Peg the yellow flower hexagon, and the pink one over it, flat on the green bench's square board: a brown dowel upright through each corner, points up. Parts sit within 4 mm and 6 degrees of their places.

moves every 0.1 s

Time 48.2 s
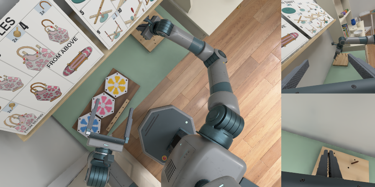C587 R497777370450578537560501580005e602750307 L474683250520529593592527472128e445746177

R510520531
R505520514
hold
hold
hold
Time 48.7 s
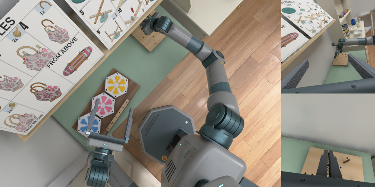C587 R499783378454578542566500575005e601751306 L474683250520529593592527472128e445746177

hold
R500499498
hold
hold
R500498498
hold
R500498498
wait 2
R500499498
R499501499
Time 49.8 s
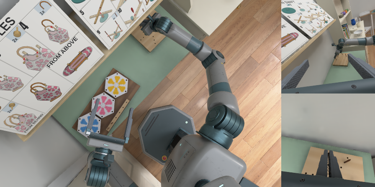C587 R499784378454578541566500575005e601751306 L474683250520529593592527472128e445746177

R498502499
R499502499
R500502499
R500502499
R500502499
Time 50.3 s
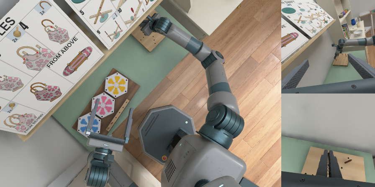C587 R499785378454578541566500575005e600751306 L474683250520529593592527472128e445746177

R500502498
R501502498
R501504498
R501505499
R501506499
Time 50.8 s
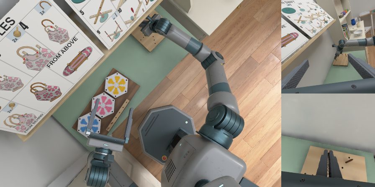C587 R499787378454578542566499575005e600752305 L474683250520529593592527472128e445746177

R500506499
R500506499
R500506499
R500505499e496505496
R501504498
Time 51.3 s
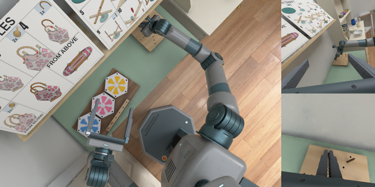C587 R499790378454578541566500575005e600753304 L474683250520529593592527472128e445746177

hold
hold
hold
R500499499500500500500
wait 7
R500498499500500500524
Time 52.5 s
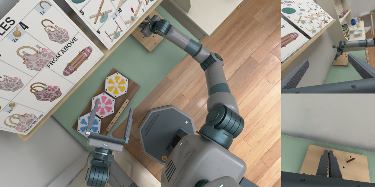C587 R499790378454578542566500575005e600754304 L474683250520529593592527472128e445746177

hold
hold
hold
R502496497
R507487493
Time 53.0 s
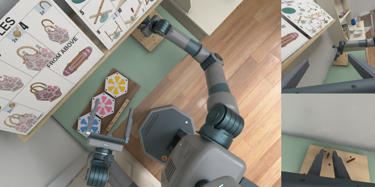C587 R498790378454578542566500575029e600754304 L474683250520529593592527472128e445746177

R512476487
R515463478500499500500
R514458468499496500500
R503466454500489499500
R492480443500483499500
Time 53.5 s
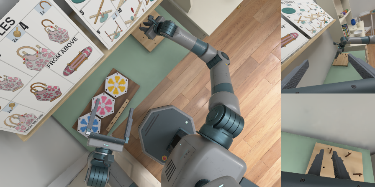C587 R503779370453578541565500576029e608750305 L474683250520529593592527472128e445746177

R482492434500478499500
R477498429499476499500e501502498
R475499427499475499500e496503498
R475500426499475499500e493504499
R475499427500475499500e490504500
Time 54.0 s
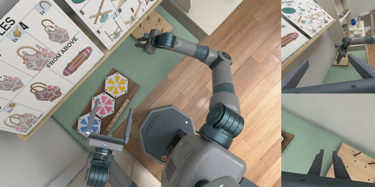C587 R494776340443579523535498594029e609750304 L474683250520529593592527472128e445746177

R476500427500474499500e486505501
R476500427500474499500
R477500426499475499500
R477499427499475499500
R477500427499475499500
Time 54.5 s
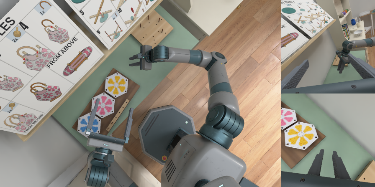C587 R483776310440580501500498600029e602753304 L474683250520529593592527472128e445746177

R477500427499475499500
R478500427500475499500
R478499427500475499500
R479499428500475499500e456511491
R479499428499475499500e453512489
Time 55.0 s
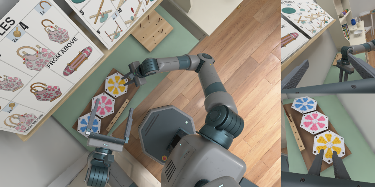C587 R473776280445581481464498593029e586757303 L474683250520529593592527472128e445746177

R480500428499475499500
R480500428499475499500
R480499428500476499500
R480499429500476499500
R481499430500476499500
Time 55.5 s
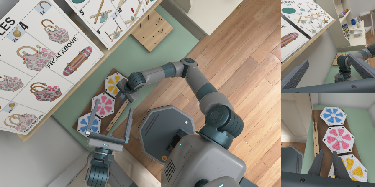C587 R463777250457582462434499575029e565760298 L474683250520529593592527472128e445746177

R482500433500477499500e446503476
R484500439500479499500e450502475
R487499451500483500500
R491499465500487500500
R496499480
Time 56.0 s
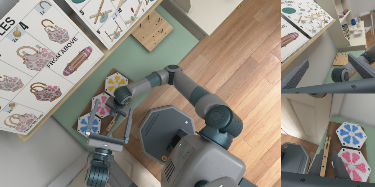C587 R456777227470582452415500553029e545761289 L474683250520529593592527472128e445746177

hold
hold
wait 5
R501500500
hold
hold
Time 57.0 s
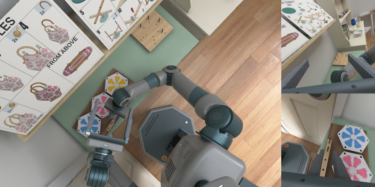C587 R456777225471582451414500550029e544761289 L474683250520529593592527472128e445746177

R501499500
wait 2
R500500499
R498507494
R495516488
R493523483499500500500
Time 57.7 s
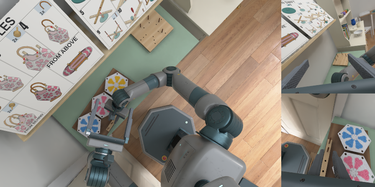C587 R455780223472582451414500550029e544762288 L474683250520529593592527472128e445746177

R491525482
R492524483
R493520486
R496513491
hold
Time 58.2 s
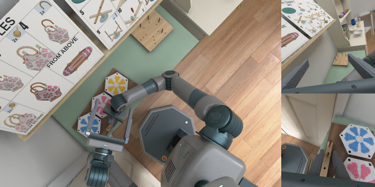C587 R451789218472582450414501550029e543765282 L474683250520529593592527472128e445746177

hold
hold
hold
R501499499500500500472
hold
hold
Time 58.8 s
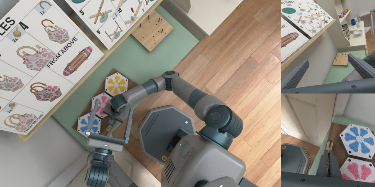C587 R451789217471582450414501550005e543765282 L474683250520529593592527472128e445746177

hold
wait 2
R500494500
R500486500
R500476500500502500500e491495501
R500468500500505500500e490495500
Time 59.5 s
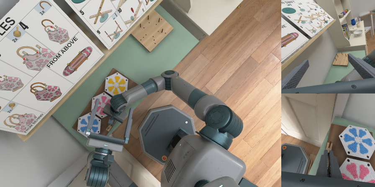C587 R451786218471582450414501551005e542764282 L474683250520529593592527472128e445746177

R504467509500510500500e498497503
R511473525500516500500
R519483541500520500500
R525491554500522500500
R529496560500523500500
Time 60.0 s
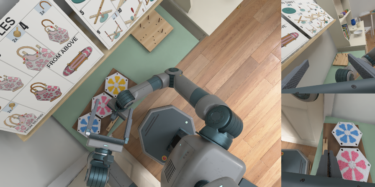C587 R456776229461582458427501569005e549764287 L474683250520529593592527472128e445746177

R530499563501523500500e556501522
R531500563501523500500e557500519
R531500563501524500500
R531499564501524500500
R531499564500524500500
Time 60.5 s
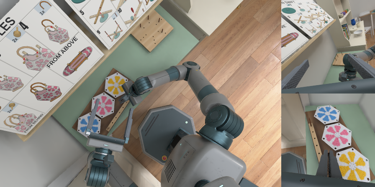C587 R469776256449582474455500589005e574763295 L474683250520529593592527472128e445746177

R531499565500523500500
R531499564500523500500
R531500564501524500500e548489507
R531499564501524500500e546489504
R532499564501524500500e543489502
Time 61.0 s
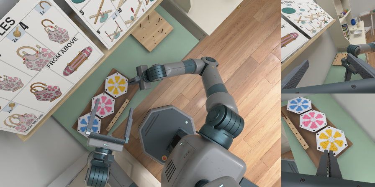C587 R482776280443582490484501599005e597758299 L474683250520529593592527472128e445746177

R532499564501523500500
R533500564501524499500
R533499565501524499500
R533499564501524500500
R533499564501524500500
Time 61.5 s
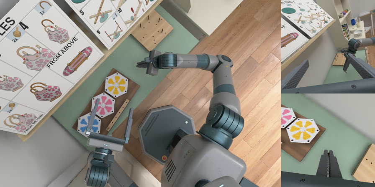C587 R496776308444582510519501598005e613753300 L474683250520529593592527472128e445746177

R534499564501524500500
R534498564501524500500
R534499564501524500500
R535499564501524499500
R534502561501523499500
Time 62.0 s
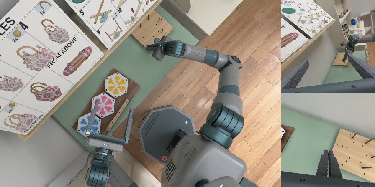C587 R510776335450582529551501586005e622749299 L474683250520529593592527472128e445746177

R531507555501522499500
R524514542501517500500
R515521526
R508520512501505500500
hold
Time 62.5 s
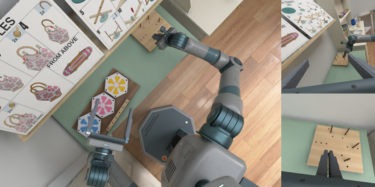C587 R521782355459582540571500571005e624751296 L474683250520529593592527472128e445746177

hold
hold
hold
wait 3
R499498498
hold
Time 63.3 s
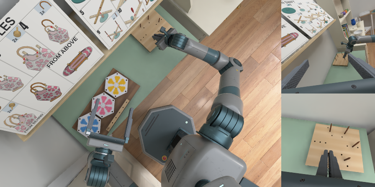C587 R522784355460582541571500570004e624751295 L474683250520529593592527472128e445746177

hold
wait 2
R501499499
R501501499
R501502499
R500503499
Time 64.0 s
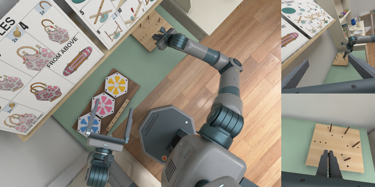C587 R521784355460582541571500570005e624752295 L474683250520529593592527472128e445746177

R500503499
R500503499
R500502499
R501502498
R501503498
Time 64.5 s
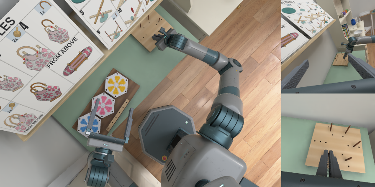C587 R521786355460582541571500570005e624752294 L474683250520529593592527472128e445746177

R501504499
R501505499
R501506499
R501506499
R500507499
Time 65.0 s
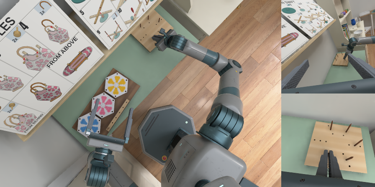C587 R521788355459582541571500570005e624753293 L474683250520529593592527472128e445746177

R500506499
R500506499
R501505499
hold
hold
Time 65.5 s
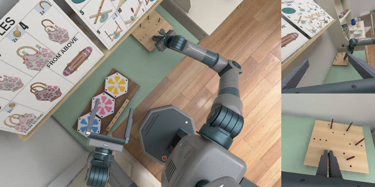C587 R521790355459581541571500570005e624754292 L474683250520529593592527472128e445746177

hold
hold
R500499499500500500500
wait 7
R500499499500500500523
hold
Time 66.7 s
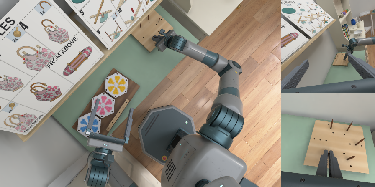C587 R521790355459581541571500570005e624754292 L474683250520529593592527472128e445746177

R500498499
hold
R502495497
R506487494500500499500
R510476488
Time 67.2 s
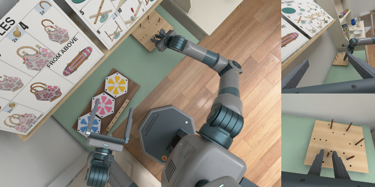C587 R521790355459582541571500570028e625753292 L474683250520529593592527472128e445746177

R512463479500499499500
R510457470500496500500
R497465460500489500500
R484479451500483500500
R472491445500478500500
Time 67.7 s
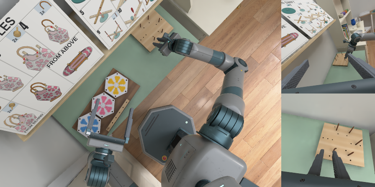C587 R523776342456582537564500577028e629748295 L474683250520529593592527472128e445746177

R467497441500476500500
R465499439499475500500
R465500439499475500500
R465500439499475501500
R465500439499475501500
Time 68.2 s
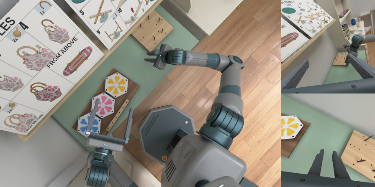C587 R508775318446582520534500594028e624749298 L474683250520529593592527472128e445746177

R465500439499476501500
R465499438500476500500
R465499438500475500500
R466499438500475500500
R467500439499475501500
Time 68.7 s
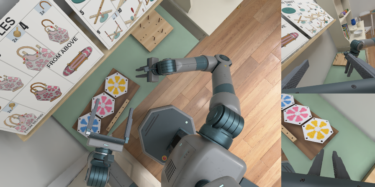C587 R492776293443582500499499600028e609754301 L474683250520529593592527472128e445746177

R467500439499475501500
R467500439499475501500
R467500439499476500500
R468499439500476500500
R469499440500476500500e443512490
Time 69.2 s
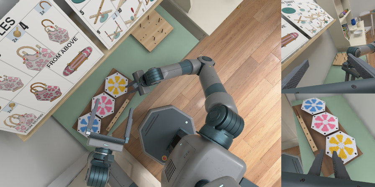C587 R478776268446582479464500593028e588759300 L474683250520529593592527472128e445746177

R469499439500475501500e443510487
R469500440499475500500
R469500440499476500500
R469500440500476500500
R470499440500476501500
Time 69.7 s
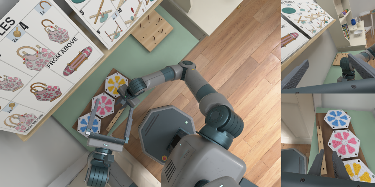C587 R464777243457581461434500575028e563762295 L474683250520529593592527472128e445746177

R470499441500476501500
R472499445500477501500e444497477
R475499450500479500500e449496476
R481499460500484500500
R487499471500489500500
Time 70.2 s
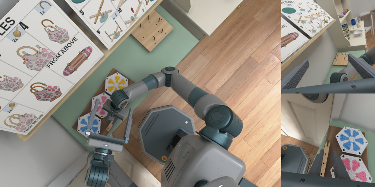C587 R452777221471581450413500550028e540761286 L474683250520529593592527472128e445746177

R493499484500494500500
R497499493
hold
hold
hold
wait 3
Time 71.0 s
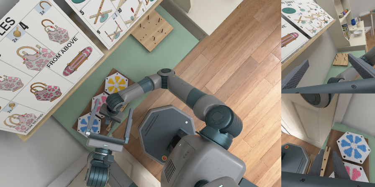C587 R450777217474581448411500545028e536760284 L474683250520529593592527472128e445746177

R502500500
hold
hold
hold
R498507494499500501500
R495516488
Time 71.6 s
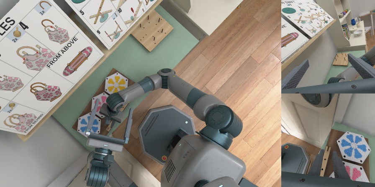C587 R450778217473581448411500546028e537760284 L474683250520529593592527472128e445746177

R492523483
R491525481
R492524482
R494520485499500501500
R497512490
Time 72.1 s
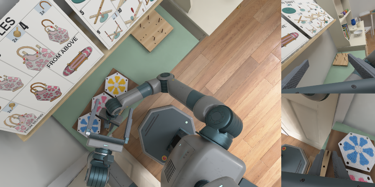C587 R446788210473581447411500545028e537764278 L474683250520529593592527472128e445746177

R499506495
hold
hold
hold
R500499500500500500472
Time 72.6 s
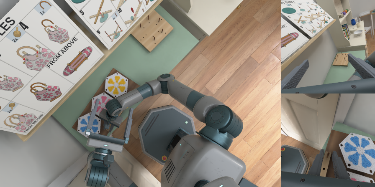C587 R446789209473580447411500545028e537765277 L474683250520529593592527472128e445746177

hold
hold
hold
hold
hold
R501497499
